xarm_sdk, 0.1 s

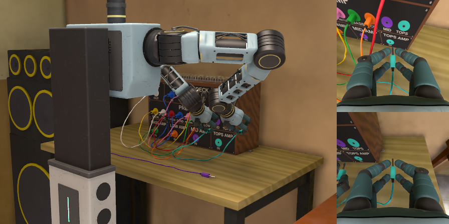R 498 -212 157, 82 6 -57, 5 -100 -3, 7, tips 19 -11 131, 19 12 131, -19 13 132, -19 -13 132. L 494 -62 141, 78 14 -61, 22 -98 4, 6, tips 18 11 132, 19 -11 131, -19 -13 131, -19 13 131. Base. Camera -918 -1090 511, 74 65 -18, 66 -75 0
right.set_servo_cartesian([497.6, -212.3, 156.6, -176.6, -55.1, 0.3])
right.set_gripper_position(52)
right.move_thumb(18.6, -11.5, 131.1)
right.move_index(18.6, 11.6, 131.3)
right.move_middle(-18.6, 12.6, 131.6)
right.move_ring(-18.6, -12.7, 131.6)
left.set_servo_cartesian([494.4, -61.6, 141.0, 175.9, -52.1, 15.8])
left.set_gripper_position(46)
left.move_thumb(18.3, 11.3, 131.5)
left.move_index(18.6, -11.0, 131.3)
left.move_middle(-18.6, -12.5, 131.5)
left.move_ring(-18.6, 12.7, 131.3)
base.move(0.0, 0.0, 0.0)

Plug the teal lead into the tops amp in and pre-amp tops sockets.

right.set_servo_cartesian([497.4, -212.6, 156.4, -176.5, -55.0, 0.1])
right.move_index(18.6, 11.6, 131.2)
right.move_middle(-18.6, 0.6, 126.9)
right.move_ring(-18.6, -0.2, 126.6)
left.set_servo_cartesian([531.1, -54.6, 106.4, 178.8, -54.8, 5.1])
left.move_middle(-18.6, -1.1, 127.0)
left.move_ring(-18.6, 1.2, 127.2)
base.move(0.0, 0.1, 0.0)
